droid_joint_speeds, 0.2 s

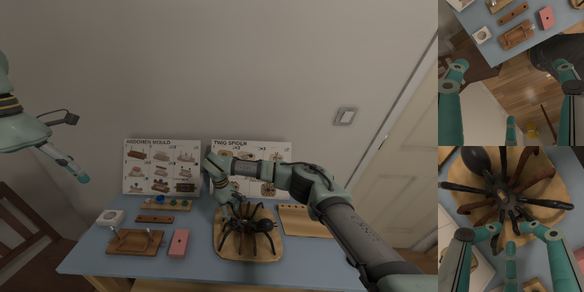R joints 83 8 -92 80 -141 123 99, 511 -36 93, -4 -24 -97, -35 91 -21, 34, tips 0 -25 147, 22 13 147, -21 12 146. L joints 148 66 -118 106 -115 140 -105, 368 401 396, 0 0 -100, 0 -100 0, 142, tips 0 82 147, 71 -41 147, -71 -41 147. Torso joints 367. Base. Camera 117 4 627, 87 1 -50, 1 -100 0

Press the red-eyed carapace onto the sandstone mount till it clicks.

[0.17, 0.63, -0.14, 0.99, 0.08, -0.35, -0.83, 0.68, 0.000, -0.041, 0.000, 0.034, 0.017, 0.004, -0.037, 0.024, 0.005, 0.00, 0.00, 0.00, 0.00, 0.00, 0.00, 0.00, 0.00, 0.000, 0.000, 0.000, 0.000, 0.000, 0.000, 0.000, 0.000, 0.000, 0.000, 0.000, 0.000, 0.00]
